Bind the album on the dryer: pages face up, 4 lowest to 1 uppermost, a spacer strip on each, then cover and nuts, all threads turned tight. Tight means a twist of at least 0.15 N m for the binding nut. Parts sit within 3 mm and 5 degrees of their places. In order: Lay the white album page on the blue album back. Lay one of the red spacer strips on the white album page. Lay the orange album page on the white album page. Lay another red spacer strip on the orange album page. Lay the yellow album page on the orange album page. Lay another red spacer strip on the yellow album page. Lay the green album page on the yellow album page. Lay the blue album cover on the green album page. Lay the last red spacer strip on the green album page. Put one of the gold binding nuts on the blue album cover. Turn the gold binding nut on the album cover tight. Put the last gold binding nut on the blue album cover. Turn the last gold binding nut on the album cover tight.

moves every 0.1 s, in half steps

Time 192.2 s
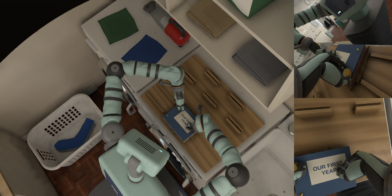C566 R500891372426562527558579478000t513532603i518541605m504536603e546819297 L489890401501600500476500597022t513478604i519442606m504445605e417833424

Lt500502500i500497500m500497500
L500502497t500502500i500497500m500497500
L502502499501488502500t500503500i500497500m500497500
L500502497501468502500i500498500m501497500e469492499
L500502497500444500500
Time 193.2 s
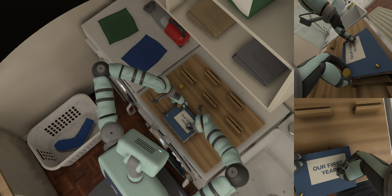C566 R500891372426562527558579478000t513532603i518541605m504536603e546820297 L489890401499600500405499530030t512482605i520439606m505439605e402826422

L501502494501410502500
L501502494501410502500e495490497
L502502496500408500500
L503502498499406498500
L503502498502406499500
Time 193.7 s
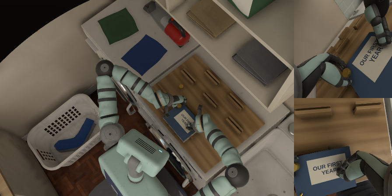C566 R500891372426562527558579478000t513532603i518541605m504536603e546820297 L489890401500600499415499447030t512482605i520439606m505439605e408822422

L503500498502410499500
L502500496500426500500e552482492
L502502496501454502500
L502502496501478502500t500495500i500505500m500504500
Lt500494500i500506500
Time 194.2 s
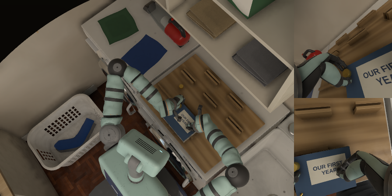C566 R500891372426562527558579478000t513532603i518541605m504536603e546820297 L489890401500600500448500415026t512480605i520442606m505441605e423818420

Lt500494500i500506500m500505500
Lt500499500i500506500m500505500
Li500506499m500505500
Li499501499m500505500
Lt500498499i499502499m501500500
Lt501489498i499506499m500502499
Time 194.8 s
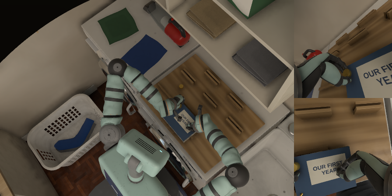C566 R500891372426562527558579478000t513532603i518541605m504536603e546820297 L489890401500600500448500414020t512479605i520446605m506446606e424817420

Lt502481494i499511497m500507496
Lt502481494
Lt501481494i498511497m499508497
Lt501479493i497512496m499509497
L502500496500506500500t502477492i497513495m499510496
L500500497500522500500m500509496
L500500497500536500500t502475491i498514495m500510496
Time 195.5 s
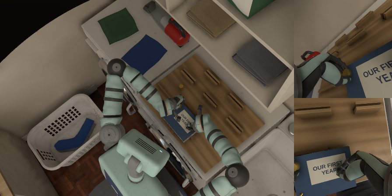C566 R500891372426562527558579478000t513532603i518541605m504536603e546820297 L489890401500600500442500418017t514477605i520447606m504448605e421818420

L501500494500542500500m500509496
L501500494500542500500
L502500493498542501500
L503502495498542501500
L503502495499542498500t500477491i496516494
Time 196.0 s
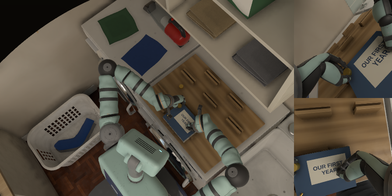C566 R500891372426562527558579478000t513533603i518541605m504536603e546820297 L489890402500600500415500447015t514476604i522446606m504450604e410822422

L502502493499544498500
L502502493500544500500
L502502493500542500500
L502502493498542501500
L502500493498536501500t499486496i497510497m501504498
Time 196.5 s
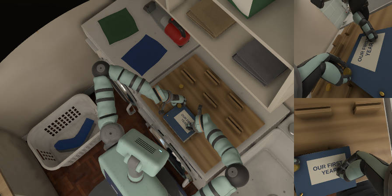C566 R500891372426562527558579478000t513532603i518541605m504536603e546820297 L489890402500600500401500484015t514476604i522446606m504450604e402824421

L502500493500520500500t500498500i500502500m500501500
Lt500501500i500499500m500499500
Lt500501500i500499500m500498500
Lt500501499i500498499m500498499
Lt500502500i500497500m500498500
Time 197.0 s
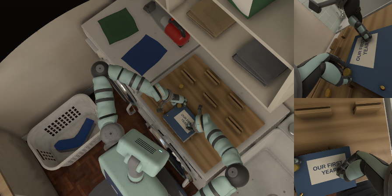C566 R500891372426562527558579478000t513532603i518541605m504536603e546820297 L489890401500600500400500493021t514479604i522444606m504447604e401824421

Lt499506499i500493499m500492500
Lt499505500i499495500m501492501
Lt499502500m501494500
Li499500500m501498500
Lm501500500
Lt499500500
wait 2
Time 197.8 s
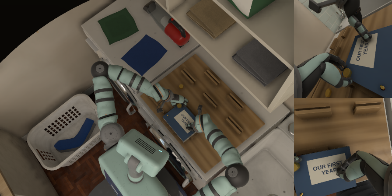C566 R500891372426562527558579478000t513532603i518541605m504536603e546820297 L489890401500600500400500493031t513483604i521439606m505439605e401824421

hold
hold
L502504493
hold
L501502494
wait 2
L502502496500482500500
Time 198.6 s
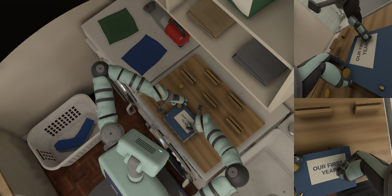C566 R500891372426562527558579478000t513532603i518541605m504536603e546820297 L489890401500600500400500491031t513483604i521439606m505439605e402824421

L501502494498462501500
L501502494500440503500e511496501
L501502494501422502500
L502502496500416500500i499500500
L502502496500416500500e556488497
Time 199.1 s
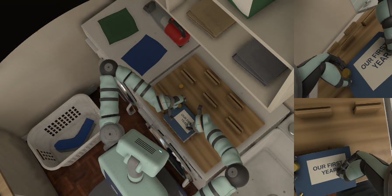C566 R500891372426562527558579478000t513532603i518541605m504536603e546820297 L489890401500600499426499433031t513483604i520439605m505439605e412822422

L500502497501420502500
L502500496501430502500
L501500494500454500500
L502502496500478500500t500498500i500503500m500502500
L500502497t500495500i500505500m500505500
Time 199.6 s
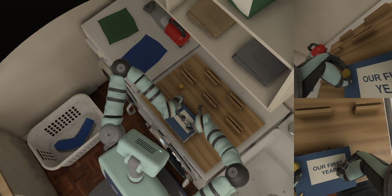C566 R500891372426562527558579478000t513532603i518541605m504536603e546820297 L489890401500600500462500407029t513482604i520440605m505440605e428817419

Li500505500
Lt500496500i500506500m500505500
Lt500496500i500506500m500505500
Lt500501500i500502500m500505500
Li500500499m500503500
Lt501491498i499506498m500503498
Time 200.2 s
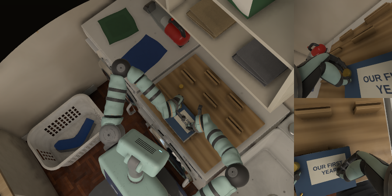C566 R500891372426562527558579478000t513532603i518541605m504536603e546820297 L489890401500600500462500407021t513479605i520445605m505447606e428817419

Lt502481495i499511497m500507497
Lm500507496
Lt501483495m500508497
Li498510497
L501500494500502500500
L501500494500518500500
L502502496500534500500
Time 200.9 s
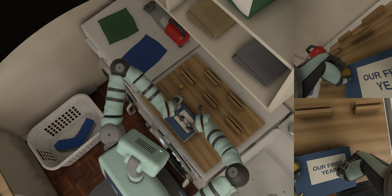C566 R500891372426562527558579478000t513532603i518541605m504536603e546820297 L489890401500600500454500411017t514477604i520446606m506447605e426817419

L502502496500540500500t501481493i498512496m499509496
L501502494500542500500t500478492i498513495m499510495
L502500493500542500500t499477491i498514495
L503502495500542500500t497478492i498515495
L503502495500544500500
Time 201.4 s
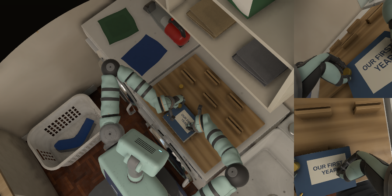C566 R500891372426562527558578478000t513533603i518541605m504536603e546819297 L489890402500600500423500436016t514476604i520445606m504449604e415822422

L502500493500544500500e436512499
L504502492500542500500
L504502492498542501500i498517494m501507497
L504502489497544500500t502478492i498518494m501507498
L503502488497540500500
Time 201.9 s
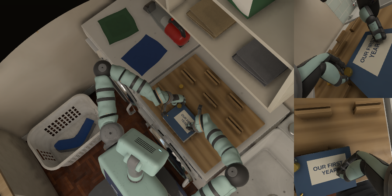C566 R500891372426562527558578478000t513533603i518541605m504536603e546819297 L489890403501600500404501470008t507470602i519446606m505454603e405824422

L503500485498526501500t507481493i499519494
Lt509484494i499517495m499505497
hold
Lt510484494i497517494m499506497
L501500494500500500500
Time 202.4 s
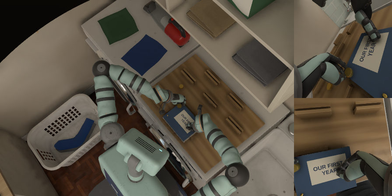C566 R500891372426562527558579478000t513532603i518541605m504536603e547819297 L490890403501600501403501478000t505463600i522448606m504455603e403824422

hold
Li495516494m500508496
hold
L499500496500500500500
hold
